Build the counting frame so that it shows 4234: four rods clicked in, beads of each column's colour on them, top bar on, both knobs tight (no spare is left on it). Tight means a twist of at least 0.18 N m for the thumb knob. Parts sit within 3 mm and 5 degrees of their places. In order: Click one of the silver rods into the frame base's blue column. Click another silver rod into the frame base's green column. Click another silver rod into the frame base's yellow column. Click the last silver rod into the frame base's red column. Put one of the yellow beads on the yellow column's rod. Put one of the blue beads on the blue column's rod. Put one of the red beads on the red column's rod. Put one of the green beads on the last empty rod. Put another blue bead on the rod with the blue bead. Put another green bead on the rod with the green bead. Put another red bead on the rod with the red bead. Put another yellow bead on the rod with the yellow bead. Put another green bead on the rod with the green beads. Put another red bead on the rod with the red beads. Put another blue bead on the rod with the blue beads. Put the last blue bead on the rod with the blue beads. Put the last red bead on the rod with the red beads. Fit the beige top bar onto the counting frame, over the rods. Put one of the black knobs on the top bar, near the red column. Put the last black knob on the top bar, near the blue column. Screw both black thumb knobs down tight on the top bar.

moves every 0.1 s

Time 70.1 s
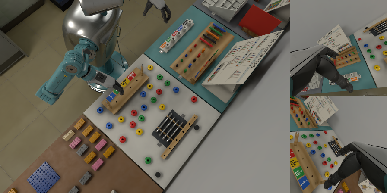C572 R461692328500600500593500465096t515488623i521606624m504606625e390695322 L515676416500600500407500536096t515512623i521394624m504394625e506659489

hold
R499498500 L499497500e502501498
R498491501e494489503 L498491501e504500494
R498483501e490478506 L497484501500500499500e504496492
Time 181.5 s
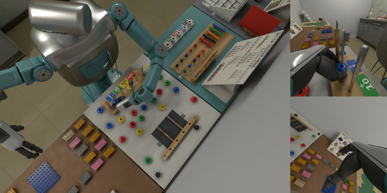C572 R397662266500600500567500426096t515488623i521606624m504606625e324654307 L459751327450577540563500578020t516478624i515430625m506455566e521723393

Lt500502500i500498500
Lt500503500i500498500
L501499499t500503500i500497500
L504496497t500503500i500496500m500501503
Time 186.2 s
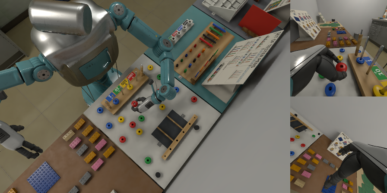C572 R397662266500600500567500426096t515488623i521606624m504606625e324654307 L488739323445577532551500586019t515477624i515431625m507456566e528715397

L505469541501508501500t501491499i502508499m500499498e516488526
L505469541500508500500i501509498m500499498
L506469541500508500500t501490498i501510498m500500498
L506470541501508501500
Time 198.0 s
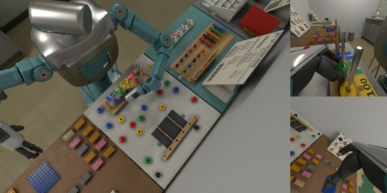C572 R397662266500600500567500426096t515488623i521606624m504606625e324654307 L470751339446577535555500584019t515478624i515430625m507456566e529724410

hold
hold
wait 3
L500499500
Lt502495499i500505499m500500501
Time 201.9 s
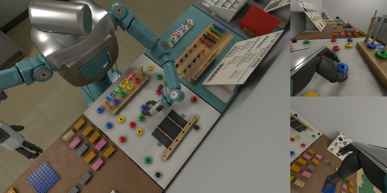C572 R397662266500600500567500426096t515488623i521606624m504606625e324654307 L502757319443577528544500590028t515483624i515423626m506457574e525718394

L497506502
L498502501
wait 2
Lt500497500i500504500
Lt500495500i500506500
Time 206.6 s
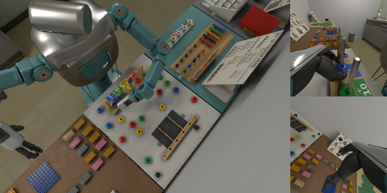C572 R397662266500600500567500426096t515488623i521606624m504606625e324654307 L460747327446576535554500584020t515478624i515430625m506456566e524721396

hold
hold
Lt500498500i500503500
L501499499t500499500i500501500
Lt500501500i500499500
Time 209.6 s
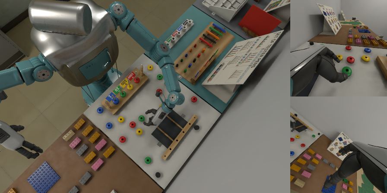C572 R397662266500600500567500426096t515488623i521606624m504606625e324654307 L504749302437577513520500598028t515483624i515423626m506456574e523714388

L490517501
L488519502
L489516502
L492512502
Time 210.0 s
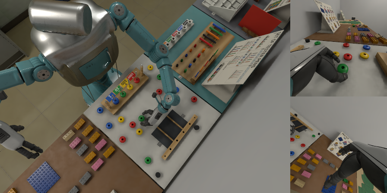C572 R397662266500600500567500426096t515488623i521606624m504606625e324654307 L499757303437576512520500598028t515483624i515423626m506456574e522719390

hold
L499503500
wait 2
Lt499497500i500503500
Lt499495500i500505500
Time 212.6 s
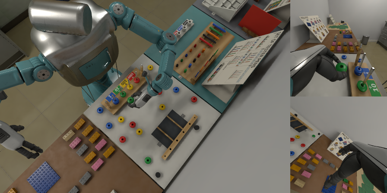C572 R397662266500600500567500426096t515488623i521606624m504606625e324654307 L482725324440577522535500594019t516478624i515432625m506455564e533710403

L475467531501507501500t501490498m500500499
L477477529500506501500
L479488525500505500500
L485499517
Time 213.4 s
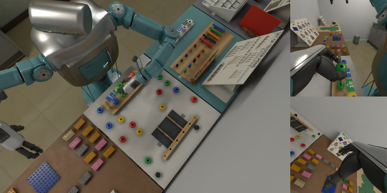C572 R397662266500600500567500426096t515488623i521606624m504606625e324654307 L470717339442576529544500590020t516478624i515432625m506455563e536707408

hold
L500501500m500501503
L499505500
L499512500
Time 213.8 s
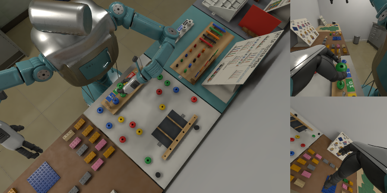C572 R397662266500600500567500426096t515488623i521606624m504606625e324654307 L470718339442576529544500590020t516478624i515431625m506456566e536708408

L499520500
L500528500
L500537500
L500542500
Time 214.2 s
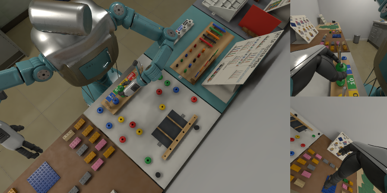C572 R397662266500600500567500426096t515488623i521606624m504606625e324654307 L469727339442576529544500590020t516478624i515431625m506456566e534714410

L500542500e496516509
L500537500
L500528500m500500501
L500519500
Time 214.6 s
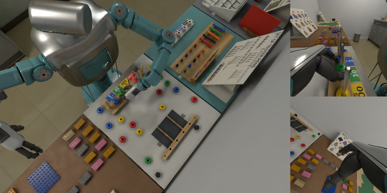C572 R397662266500600500567500426096t515488623i521606624m504606625e324654307 L469745339442576529544500590020t516478624i515431625m506456566e532720413

L500509500
L500503500
hold
hold
L501499500t500497500i501503500
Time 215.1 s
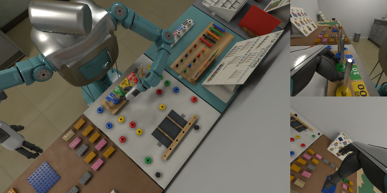C572 R397662266500600500567500426096t515488623i521606624m504606625e324654307 L469747339442576529544500590020t516478624i515431625m506456567e532721414

Lt500499500i500501500
Lt500501500i500499500
Lt500501500i500499500
L501499499t500502500i500498500
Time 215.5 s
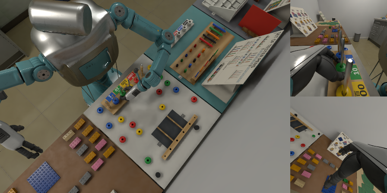C572 R397662266500600500567500426096t515488623i521606624m504606625e324654307 L470747339442576529544500590022t516479624i515430625m506456567e532721414

Lt500503500i500498500
L504496498t500504500i500496500
L509493496t500502500i500495500m500500503
L516487492t500501500m500500505
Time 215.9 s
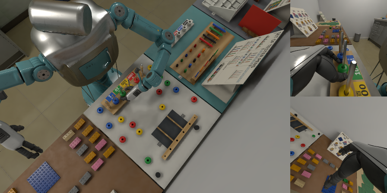C572 R396662266500600500567500426096t515488623i521606624m504606625e324654307 L472745338442576528544500590027t515483624i515426625m506456568e532720413

L523483490m500500506
L532482489
L540484491
L546490497m500500501
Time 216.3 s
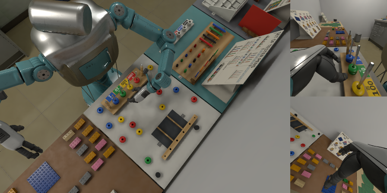C572 R396662266500600500567500426096t515488623i521606624m504606625e324654307 L485738333442576528544500590028t515483624i515424625m506456573e533716411

L550498504
L551502509
L550504511499500499500
L550505511e504491504
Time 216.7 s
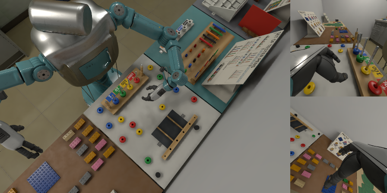C572 R397662266500600500567500426096t515488623i521606624m504606625e324654307 L503738336442576528544500590028t515483624i515424625m506456574e535713413

L550505511e504489499
L548505510
L544508510
L532515508
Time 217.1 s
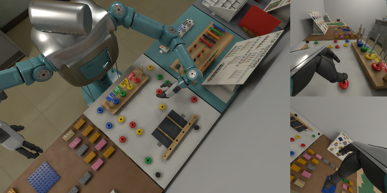C572 R397663266500600500567500426096t515488623i521606624m504606625e324654307 L524740340442577527544501590028t515483624i515424625m506456574e536710412

L519521506
L508520504
L501515502
hold
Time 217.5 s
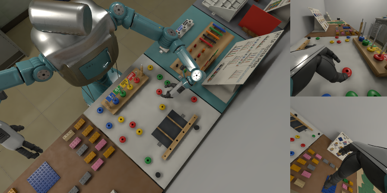C572 R397662266500600500567500426096t515488623i521606624m504606625e324654307 L531748343442577528544501590028t515483624i515424625m506456574e535712410

L499503500
hold
hold
L497505501500501500500
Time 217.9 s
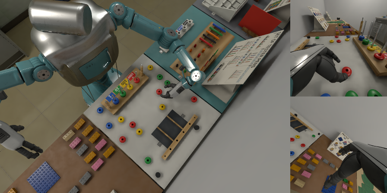C572 R397662266500600500567500426096t515488623i521606624m504606625e324654307 L531749343443577528544500590028t515483624i515424625m506456574e535712410

L494511502
L491517503
L489519504501501500500
L490517504
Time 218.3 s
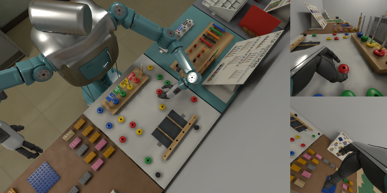C572 R397662266500600500567500426096t515488623i521606624m504606625e324654307 L527756344443577529545500589028t515483624i515424625m506456574e534715412

L493512503
L497506502
L499502501
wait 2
Li500499500
hold
L500501500
hold
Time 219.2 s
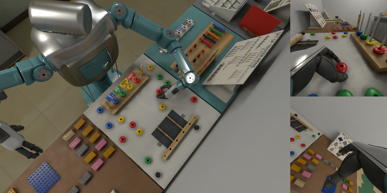C572 R396662266500600500567500426096t515488623i521606624m504606625e324654307 L526758345443577529545500589028t516483624i515423625m506456574e533717413

Li499499500
Lt499501500
hold
Lt499498500i499502500
Lt500495500i500505500
hold
Lt500496500i500505500
Lt500496500i500505500
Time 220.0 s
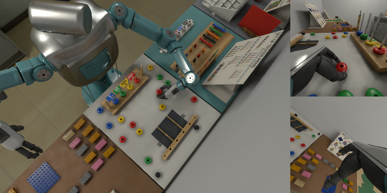C572 R396662266500600500567500426096t515488623i521606624m504606625e324654307 L526758345443577529545500589022t516479624i515427625m506456574e533717413

Li500505500
Lt500496500i500505500
Lt500498499i500503499
L500501501500500500500t500494499i501507498m500500498
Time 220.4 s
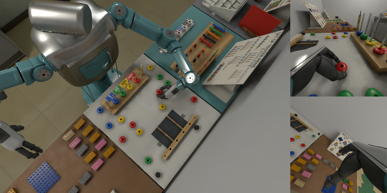C572 R396662266500600500567500426096t515488623i521606624m504606625e324654307 L526758345443577529545500589020t516477624i515429626m506456574e533717413

Lt500491498i501511497m500500497
L500500500m500500497
L500494500t500491498m500500497
L499486500t500492499i501508499m500500497
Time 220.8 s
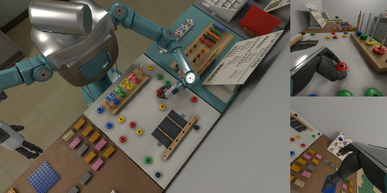C572 R397663266500600500567500426096t515488623i521606624m504606625e324654307 L526758345443577529545500589018t515477624i515430625m506456571e534717413

L497476501t500496499i500505499m500500497e506489507
L493469503500501501500t500497500i500504500m500500497
L485464507500505501500m500500497
L476461510500508500500t501495499i501505499
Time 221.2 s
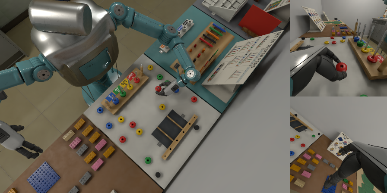C572 R397662266500600500567500426096t515488623i521606624m504606625e324654307 L522745346443576531548500588019t515477624i515430626m506456567e536713417

L470460512500510500500t501493499i501506499m500499499
L467462513500511501500t501492498i501507498m500499498
L466463514500512501500t501492498i501508498
L465463513500512501500t501491498i501509498m500500498e503488498
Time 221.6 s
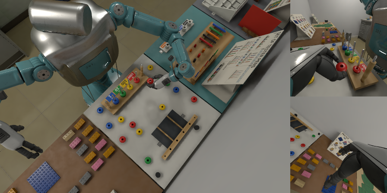C572 R397662266500600500567500426096t515488623i521606624m504606625e324654307 L509729352449577539561500579019t515477624i515430625m506455564e538709419

L466464513500512501500t501490498e503487496
L467466513500511501500
L470477513500509501500
L475489513500507500500
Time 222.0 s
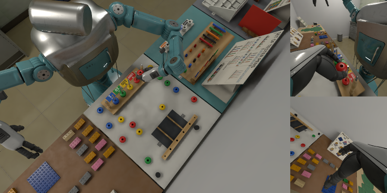C572 R396663266500600500567500426096t515488623i521606624m504606625e324654307 L495716358456577546573500569019t515476624i515430625m506456563e539705417

L483500510
L490506507500501501500t501492499i501508499m500499499
Lt500496499i500505499
L499502501t500497499i500504499m500500501
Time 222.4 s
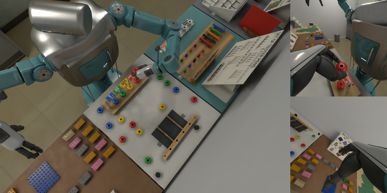C572 R397662266500600500567500426096t515488623i521606624m504606625e324654307 L490717362457577548575501566019t515476624i515430625m506455563e539706419

Lt500497500m500501503
hold
L500501500m500501502
L500506500
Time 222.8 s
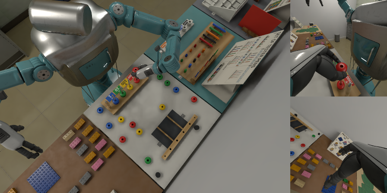C572 R397662266500600500567500426096t515488623i521606624m504606625e324654307 L490717362457577548575501566020t515478624i515430625m506456566e538706419

L500512500
L500520500
L500528500
L500537500
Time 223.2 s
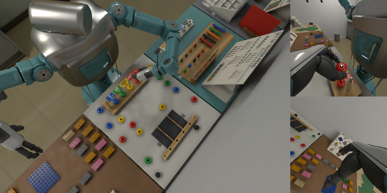C572 R397662266500600500567500426096t515488623i521606624m504606625e324654307 L490725362457577548575501566019t515478625i515430625m506456566e538710421

L500542500
L500542500e495513505
L500537500
L500528500500500499500t501494499
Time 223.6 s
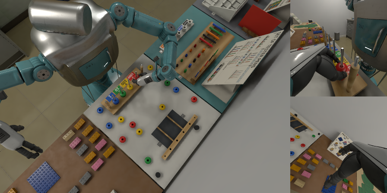C572 R397662266500600500567500426096t515488623i521606624m504606625e324654307 L490742362457576548575501566019t515478625i515430625m506456566e535716423

L500519501t501495499i501503500
L500509500
L500503500t500496499m500500501
Li500505499
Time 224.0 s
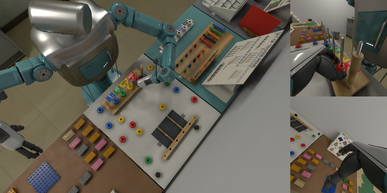C572 R397662266500600500567500426096t515488623i521606624m504606625e324654307 L490747362457577548575500566019t516476624i515429626m506456566e535718423

hold
hold
hold
hold
L500499500
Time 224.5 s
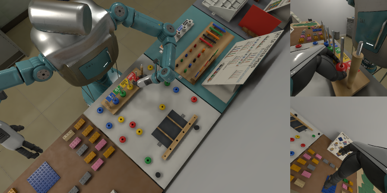C572 R397662266500600500567500426096t515488623i521606624m504606625e324654307 L490747362457577548575500566019t515477624i515430625m506456567e535718423

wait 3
Lt500498500i500502500
L501500499t501500500i500501500
Lt500501500i500499500
Lt500502500i500498500
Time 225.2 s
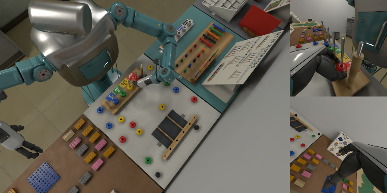C572 R397662266500600500567500426096t515488623i521606624m504606625e324654307 L490747362457577548575500566021t516478624i515429626m506456567e535718423

L500499500t500502500i500497500
L501498499t500503500i500497500
L503496496t500504500i500496500m500500503
L507492491m500500505
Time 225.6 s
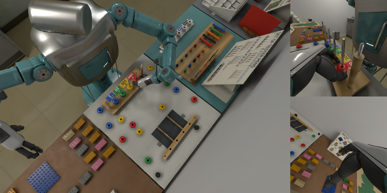C572 R397662266500600500567500426096t515488623i521606624m504606625e324654307 L491746361458577548575500566024t515480624i515426626m506456567e535718422

L513486485m500500506
L519482482
L526483491500502500500
L532487505500504500500m500500501
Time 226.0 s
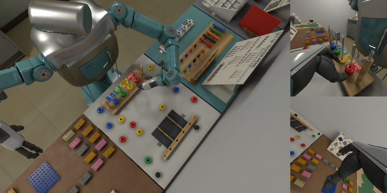C572 R396663266500600500567500426096t515488623i521606624m504606625e324654307 L499739355458577548576500565028t515483624i515423626m506456573e535714416

L531495525500505500500m500500501
L527503540500506500500
L524507548501506500500e506496536
L521509546501506500500e504495535
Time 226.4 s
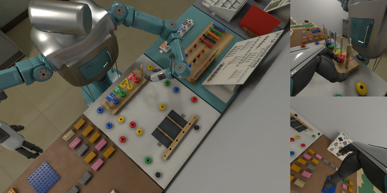C572 R397663266500600500567500426096t515488623i521606624m504606625e324654307 L511740370462577551581501559028t515483624i515423626m506456574e537712426

L515516536501505500500
L508522525
L503521514500502500500
L501515506
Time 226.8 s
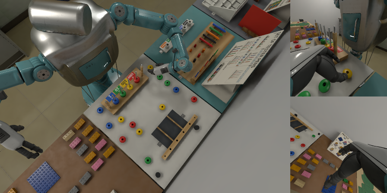C572 R396662266500600500567500426096t515488623i521606624m504606625e324654307 L515746381464576554583500556028t515483624i515423626m506456574e537713435

L500508501
L500503500
hold
hold
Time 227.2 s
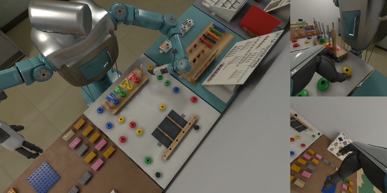C572 R397662266500600500567500426096t515488623i521606624m504606625e324654307 L515749382464576554584501555028t515483624i515423626m506456574e537714435

L498505502
L496510505500500499500
L494515508
L493517510
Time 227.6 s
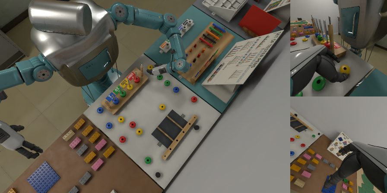C572 R397662266500600500567500426096t515488623i521606624m504606625e324654307 L514754384465577554584500555028t515483624i515423626m506456574e536715437

L495516509
L496512506
L498506503
L499502501
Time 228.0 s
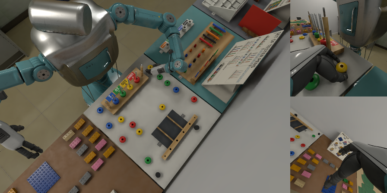C572 R397662266500600500567500426096t515488623i521606624m504606625e324654307 L512758387465577554584500555028t515483624i515423626m506456574e535716440

L500500500
hold
Lt500497500i501504500
Lt500495500i501506500
Li500506500
Lt500496500i500506500
